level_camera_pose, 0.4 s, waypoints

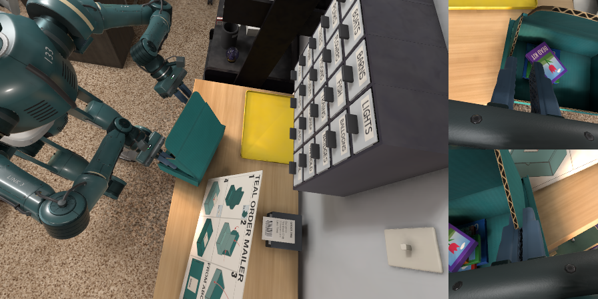R -92 804 240, 79 48 -38, -45 2 -89, 2. L -44 721 446, 65 69 -32, -41 -4 -91, 16. Base. Camera 917, 10 93 35, 99 -10 0
R477701310579548462455502411002 L489680361565569468459496409016 B500500500

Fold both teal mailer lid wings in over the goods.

R477701310579548461455501411000 L480658356546577456438493422016
